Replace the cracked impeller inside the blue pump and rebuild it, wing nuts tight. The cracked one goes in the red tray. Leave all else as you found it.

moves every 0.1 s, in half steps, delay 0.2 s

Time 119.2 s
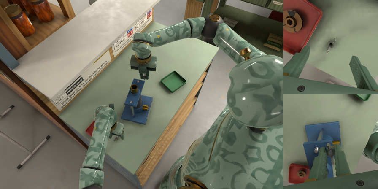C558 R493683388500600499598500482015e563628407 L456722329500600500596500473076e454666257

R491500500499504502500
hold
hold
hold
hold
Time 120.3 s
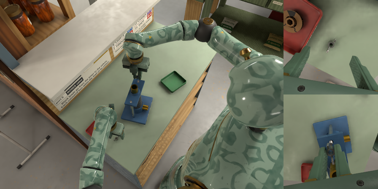C558 R487683388500600499596500473015e558629404 L456722329500600500596500473076e454666257

R500510500
R501512498
R503510499
R502512501
R500510500
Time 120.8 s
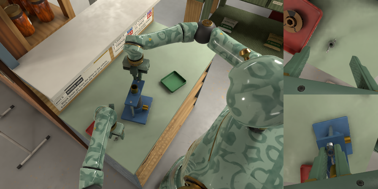C558 R487686388500600499596500473015e558631404 L456722329500600500596500473076e454666257

R500510500
R501510498
R501512498
R500514500
R500512500
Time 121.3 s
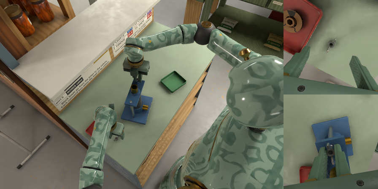C558 R487689388500600499596500473015e558633404 L456722329500600500596500473076e454666257

R500498500
hold
hold
hold
hold
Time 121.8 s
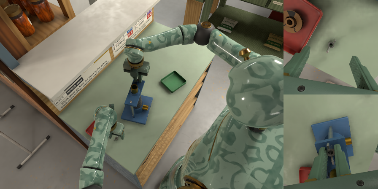C558 R487690388500600499596500473015e558633404 L456722329500600500596500473076e454666257

hold
R502500501500500500525 L500500500500500500460
L500500500500500500460
L500500500500500500474
L501498498
R502494501 L501500498500504500500
R503484504 L502510501500514500500
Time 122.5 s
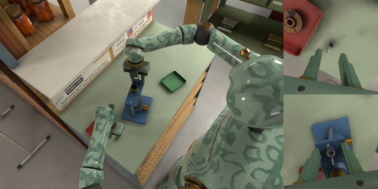C558 R487690388500600499596500473040e558633404 L456722329500600500596500473032e454666257

R510478511 L502520501500528500500
R531486524 L502532501500544500500
R550496526500498500500 L502540501500550500500
R557502501500494500500 L503544504500536500500
R545500466500490500500 L502542501500518500500
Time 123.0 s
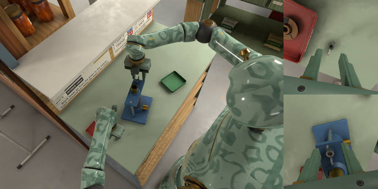C558 R489687391500600500596500473040e561631406 L456726329500600500590500456032e455668257

R516500439501488498500 L501536498
R482500436501486498500 L501524498
R455500460500486500500 L501512498
R445500503500486500500
R461498543500486500500 L500500500
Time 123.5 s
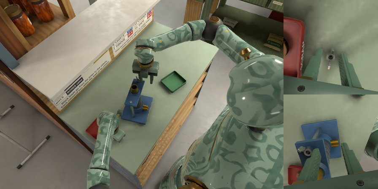C558 R496687383500600500598500481040e564631408 L457736329500600499580499441032e458673258

R486498566499486502500
R522500564499488502500
R549502541500488500500
R556500494500488500500e545506526
R542500458500488500500
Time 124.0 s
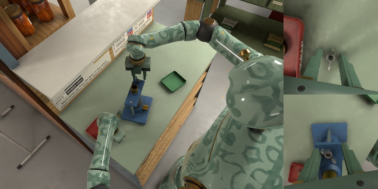C558 R490687392500600499600500493040e561630406 L456737329500600500581500441032e458674258

R511500436500488500500
R477500442500488500500
R451500472501486498500
R445498513500486500500
R462498551500486500500
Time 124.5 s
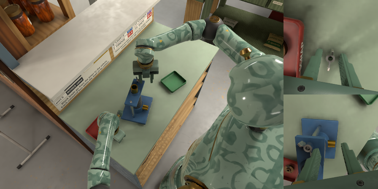C558 R496688384499600500600501504039e564631408 L457737329500600499581500441032e458674258

R491500569499488502500
R529500560501488503500
R553500528500488500500
R555500482500488500500
R538500449500488500500
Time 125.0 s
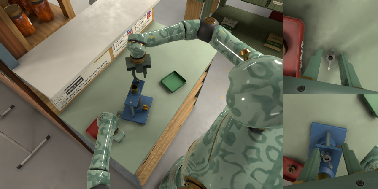C558 R490688394500600499599500516040e562630407 L456737329500600500581500441032e458674258

R502498436500488500500
R469498449501486498500
R444498486501486498500
R446500525500486500500
R468500558499488502500e488504492
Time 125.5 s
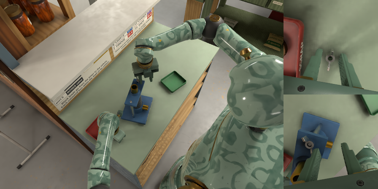C558 R496688386499600500597501525039e564629408 L457736329500600499581500441032e458674258

R500500569499488502500e511506510
R536502551500488500500
R555500515502488501500 L502498501
R552498472502488501500
R532498442500488500500
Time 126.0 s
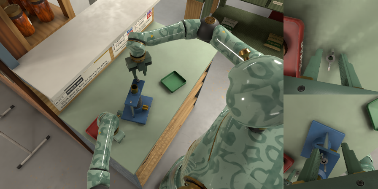C558 R489688395500600499593500537040e562629407 L456737329500600500581500441032e458674258

R495500437499486497500
R463500458499486497500
R443500499500486500500
R444500533499488502500
R472500553499488502500
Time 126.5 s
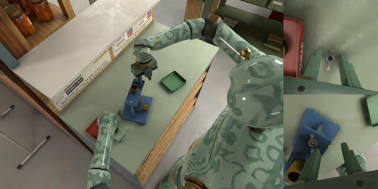C558 R494688386500600500588500548039e563628407 L457736329500600499581500441032e458674258

R497502547500488500500
R503502508
R496502471
R494510462
R498516472
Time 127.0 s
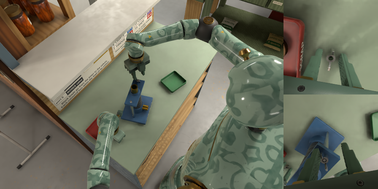C558 R487689394501600499582500557040e559628405 L457737329500600499581500441032e458674258

R502512487
hold
hold
hold
R500498500499500502460
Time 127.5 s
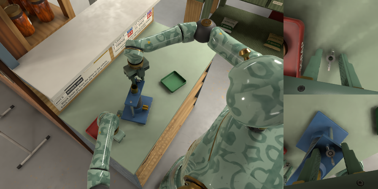C558 R487691388500600500583500556040e557630404 L457737329500600499581500441032e458674258

hold
hold
hold
R502500501500508500500
R502500501500534500500
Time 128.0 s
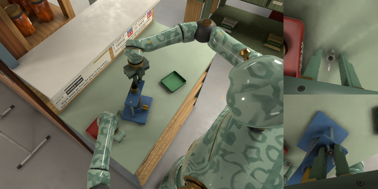C558 R487691388500600499583501557015e557630404 L457737329500600500581500441032e458674258

R502500501501560498500
R502500501501572498500e500516500
R500500500500574500500
R500500500500574500500
R500500500500572500500
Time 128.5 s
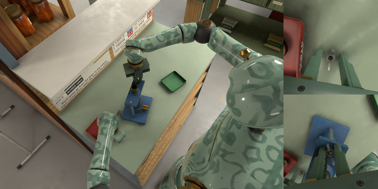C558 R487691388500600500597500525015e557631404 L456736329500600500581500441032e458674258

R500500500502572501500
R500500500502574501500
R500500500500574500500
R500498500500572500500
R500498500500572500500
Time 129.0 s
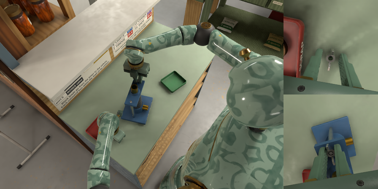C558 R487691388500600500592500460015e558634404 L457737329500600500581500441032e458674258

R500498500500574500500e498518499
R500498500502574501500
R500498500502568501500
R500498500501552503500
R500498500500478500500
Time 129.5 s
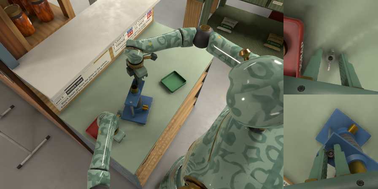C558 R487691388500600500550500413014e557638404 L457737329500600500581500441032e458674258

hold
hold
hold
hold
R500500500500496500520 L500500500500500500468
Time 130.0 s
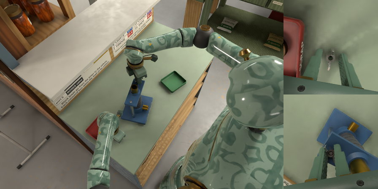C558 R487691388501600500547500412014e557637404 L457736329500600500581500441032e458674258

hold
R501500498500498500500
hold
R503490499 L503490499
R503474499 L503476499
R513452500500494500500 L503452504500498500500
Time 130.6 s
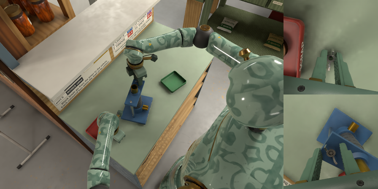C558 R487691388501600500549500413034e557637404 L456737329500600499581500441015e458674258

R530436501500486500500 L509430509500496500500
R560440505500472500500 L516416521500492500500
R588464507500458500500 L526410533500486500500
R605484508500450500500e587496544 L532408540500484500500
R612494507498448499500e598496541 L534408541498482499500
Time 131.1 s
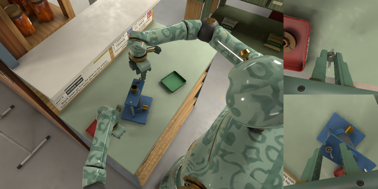C558 R493680388500600500557500418034e563630407 L458723331500600500582500443015e455667260

R612496507499446497500e602492533 L532408540498482499500
R612494507499446497500e599494525 L532408540500484500500
R607496505499448497500e600494519 L534410541500484500500
R598498505499452497500e594492512 L536414544500482500500
R578496504500462500500e573496504 L540424550500482500500
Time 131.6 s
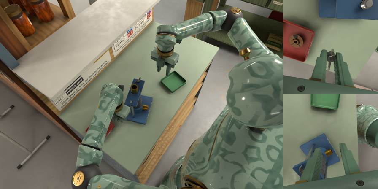C558 R520677391500600500588500452034e588628417 L466699342500600500590500457015e452652272

R556500503501474498500e556500503 L545448555500484500500
R532498502499484497500 L541468553500486500500
L531484542500490500500
L518498522503494499500
R499500497500500500500 L506500510503498499500
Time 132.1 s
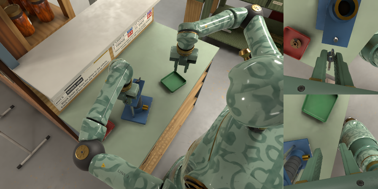C558 R538676392500600501598500480034e605627418 L476683355500600499596500471015e456638287

hold
hold
hold
L500500500
L500504500
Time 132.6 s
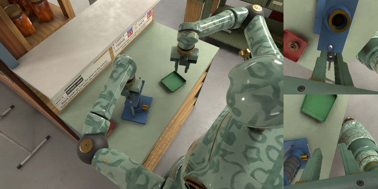C558 R538677392500600500598500481034e605627418 L479683359500600500596500473015e458637290

L502508501
L501510503
L501510503
L500510500
L501510498
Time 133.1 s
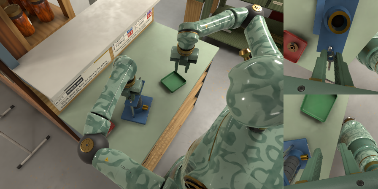C558 R538677392500600500598500481034e605627418 L479684359501600500596499473015e458638291

L501510498
L500512500
L500512500
L500512500
L501510498
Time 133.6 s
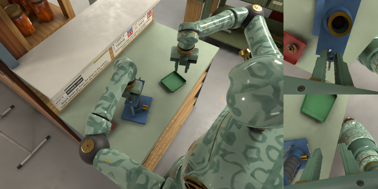C558 R538677392500600500598500481034e605627418 L479687359500600500596499473015e459641291

L501510498
L501512498
L501498498
hold
hold
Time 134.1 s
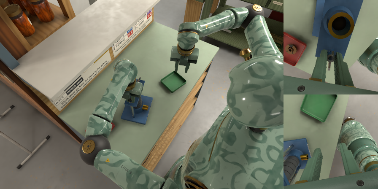C558 R538676392500600500598500481034e605627418 L479689359500600500596500473015e459642290

hold
hold
L500500500
L502502501
L505504503
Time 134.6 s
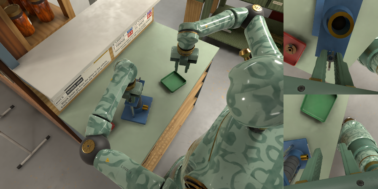C558 R538677392500600500598500481034e605627418 L479689359500600500596500473015e459642290

L505504504
L502504505
L498504504
L495504502
L496504498
L495504496
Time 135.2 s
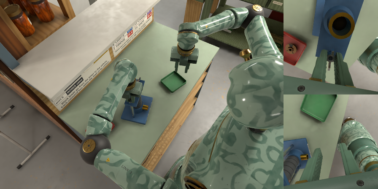C558 R538676391500600500598500481034e605627418 L479689359500600499596500473015e459641291

L501504494
L504502495
L508500497
L509498500
L507498503
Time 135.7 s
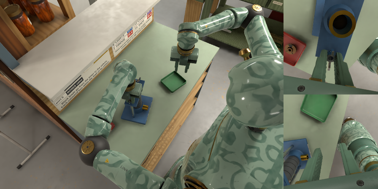C558 R538677392500600500598500481034e605627418 L478690359501600500596499473015e458642290

L506498505
L504498506
L499498506
L498500504
L502504501
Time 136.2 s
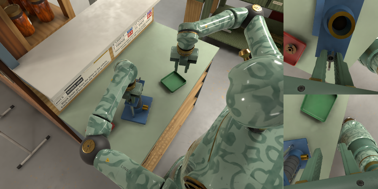C558 R538676392500600500598500481034e605627418 L479690359500600499596500473015e459642291

L502506501
hold
L502500501
hold
hold
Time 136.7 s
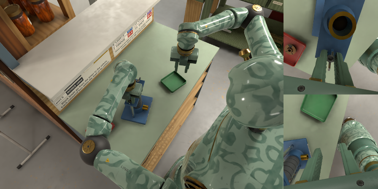C558 R538677392500600500598500481034e605627418 L478691359500600500596500473015e459642290

L502500501500500500525
hold
hold
hold
L500492496
L498482495
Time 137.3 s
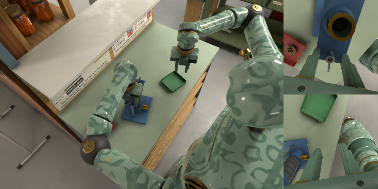C558 R538677392500600500598500481034e605627418 L479691359500600499596500473040e459642291

L485480486
L463488471
L451498478500498500500
L447500508500492500500
L464500543500488500500
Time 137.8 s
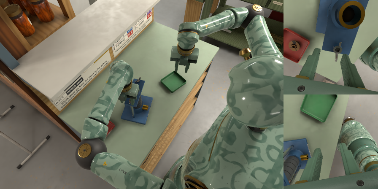C558 R538677392500600500598500481034e605627418 L474688355500600500596500473040e457640287

L494500564500488500500
L529500554500488500500
L554500526502486501500
L554500484502486501500e496502494
L538500445502488501500
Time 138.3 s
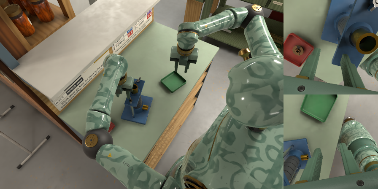C558 R538677392500600500598500481034e605627418 L470688365501600499598499482040e461640294

L504500431500488500500
L467500440498486499500
L448498475498486499500
L447500519500488500500
L468500549500488500500
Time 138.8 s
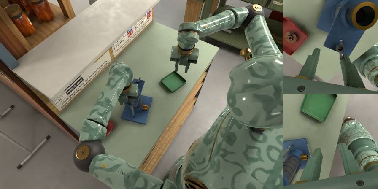C558 R538677392500600500598500481034e605627418 L475688355500600500600500493040e456639286

L501500563500488500500
L532500549500486500500
L556500514502486501500
L554498471502486501500
L534500439502488501500e471500455
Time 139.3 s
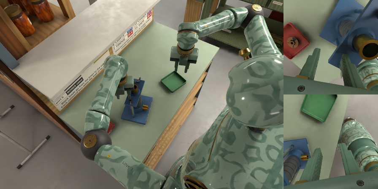C558 R538677392500600500598500481034e605627418 L471689364501600499600499506039e460639293

L497500432500488500500e467504444
L463500449498488499500
L447500486498488499500
L449500528498488499500
L473500556500488500500
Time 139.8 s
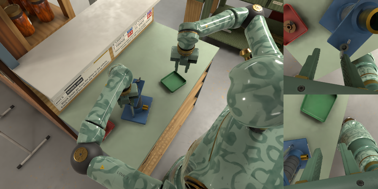C558 R538676392500600500598500481034e605627418 L473689353500600500599500517040e455638284

L510500562500486500500
L541500540502486501500
L560498500502486501500
L552498461502488501500
L526500433500488500500
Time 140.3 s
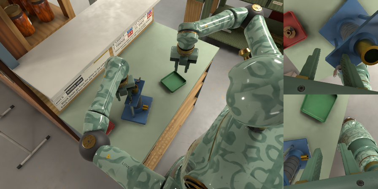C558 R538677392500600500598500481034e605627418 L472689363500600499596500529039e459637292

L491500436500488500500
L457500459500486500500
L445500500498488499500
L450500540498488499500
L478500558500486500500
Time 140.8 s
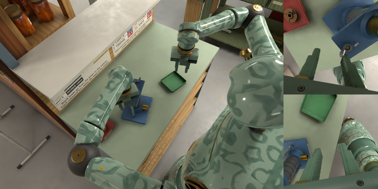C558 R538676392500600500598500481034e605627418 L473689351500600500592500539040e454636282

L517500557502486501500e528504551
L547500527500488500500e518502531
L562500488500488500500
L550500456502486501500
L522500442502486501500
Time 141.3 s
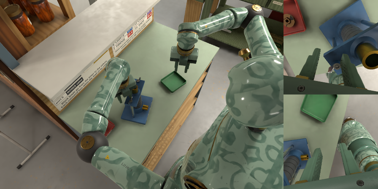C558 R538677392500600500598500481034e605627418 L474689361501600499587500549039e458636291

L502500463500490500500
L501500507
L506506534
L506514534
L502516519
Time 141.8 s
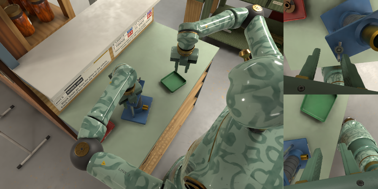C558 R538676391500600500598500481034e605627418 L478689354500600500582500557040e456634286

hold
hold
hold
hold
L500498500500500500460
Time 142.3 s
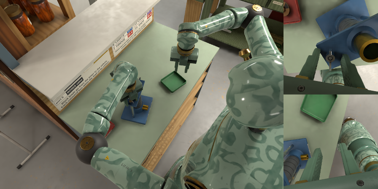C558 R538677392500600500598500481034e605627418 L479692359500600500583500556040e458636290

hold
hold
hold
L502500501500516500500
L502500501500544500500
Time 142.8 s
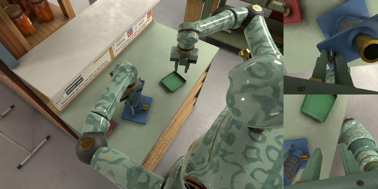C558 R538677392500600500598500481034e605627418 L478692359500600500583500556014e458636290

L502500501500564500500
L502500501500572500500
L502500501500574500500
L502498501500574500500e504528502
L502498501500574500500
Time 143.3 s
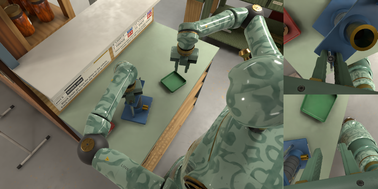C558 R538677392500600500598500481034e605627418 L478692359500600500599500515014e458639290

L502498501500574500500
L502498501500574500500
L502498501500574500500
L502498501500574500500
L502498501500576500500
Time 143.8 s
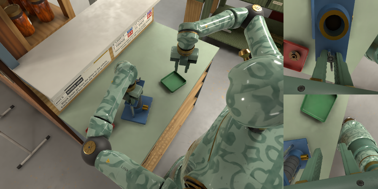C558 R538677392500600500598500481034e605627418 L479692359500600499588500452014e459645290

L500498500500576500500e508526502
L500498500500576500500
L499498502500566500500
L500500500500500500500
hold
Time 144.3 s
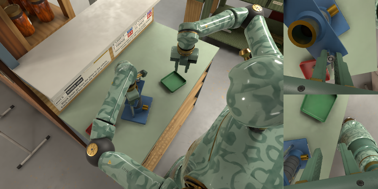C558 R538677392500600500598500481034e605627418 L479692359500600499541499409014e461650291

hold
hold
hold
L500498500500498500520
hold
hold
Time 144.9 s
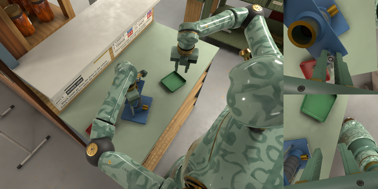C558 R538677392500600500598500481034e605627418 L479692359500600499546499411014e460650291

L501500498
hold
L501490498
L501476498
L493460488500494500500
L478452472500484500500
L462458450500470500500
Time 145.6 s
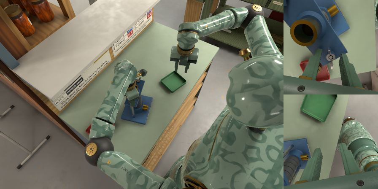C558 R538677392500600500598500481034e605627418 L479691359500600499547499412034e460648291

L449472431500458500500e462474433
L450484416500448500500e460482416
L460486408500444500500
L483486403498444499500
L508486402498444499500
